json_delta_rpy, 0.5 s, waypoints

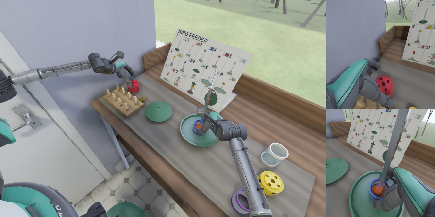R 585 -7 992, -11 43 -90, 97 25 0, 51, tips 16 14 124, 24 80 126, 6 80 125, -10 43 56, -22 42 51. L 569 434 1027, 33 -33 -88, -71 -70 0, 95, tips 15 8 124, 23 -102 125, 6 -102 125, -10 -40 66, -21 -39 59. Base. Camera 200 -159 1538, 48 47 -74, 69 -73 -1

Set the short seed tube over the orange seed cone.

{"right": {"position": {"x": 0.0, "y": -0.8, "z": -2.3}, "rotation": {"roll": 1.9, "pitch": 0.9, "yaw": 0.0}, "grip": 0.59, "thumb": {"thumb_x": 0.0, "thumb_y": -3.8, "thumb_z": 0.1}, "index": {"index_x": -0.1, "index_y": 2.6, "index_z": 0.4}, "middle": {"middle_x": 0.1, "middle_y": 2.4, "middle_z": 0.2}, "ring": {"ring_x": -0.1, "ring_y": 0.3, "ring_z": -0.1}, "little": {"little_x": 0.7, "little_y": -0.9, "little_z": 0.4}}, "left": {"position": {"x": 1.2, "y": 0.2, "z": -35.9}, "rotation": {"roll": 0.0, "pitch": -0.5, "yaw": 0.5}, "grip": 0.79, "thumb": {"thumb_x": 0.1, "thumb_y": -10.1, "thumb_z": 0.2}, "index": {"index_x": -0.1, "index_y": 10.1, "index_z": 0.2}, "middle": {"middle_x": -0.1, "middle_y": 9.5, "middle_z": 0.0}, "ring": {"ring_x": -0.1, "ring_y": 0.0, "ring_z": 0.1}, "little": {"little_x": 0.3, "little_y": 0.0, "little_z": 0.0}}, "base": {"forward": 0.0, "left": 0.1, "turn_left": 0.0}}
